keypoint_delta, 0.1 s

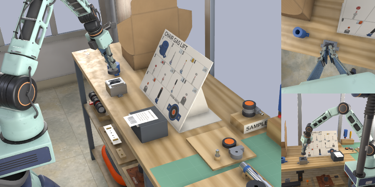R -191 742 1653, 24 94 25, 73 0 -69, 6. Base. Camera 1668, -4 48 88, 100 8 0

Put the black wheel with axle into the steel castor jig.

R492515511502500497494500506 B500500500
